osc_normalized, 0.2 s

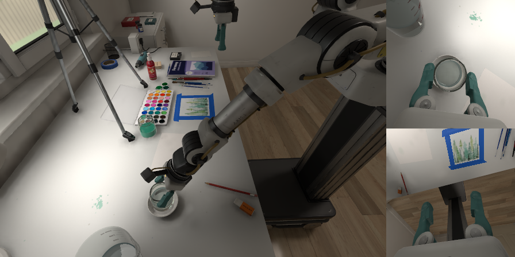R 465 -79 355, 0 0 -100, 0 -100 0, 72. L 666 309 88, 54 11 -83, 20 -98 0, 59. Camera 568 561 581, 0 -71 -70, -100 3 -3

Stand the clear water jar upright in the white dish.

[0.000, 0.000, 0.000, 0.000, 0.000, 0.000, -1.00, 0.004, 0.006, -0.075, 0.000, 0.000, 0.000, -0.33]
